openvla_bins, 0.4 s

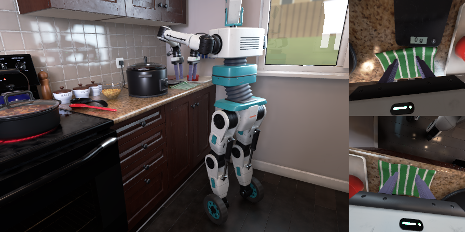R 140 -296 1711, -6 93 36, -49 28 -83, 61. L 44 -308 1763, 12 96 25, 49 -28 83, 62. Base. Camera 1226, -3 -95 -31

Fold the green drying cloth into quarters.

129 150 135 128 128 128 122 128 149 136 128 128 128 124 128 128 128
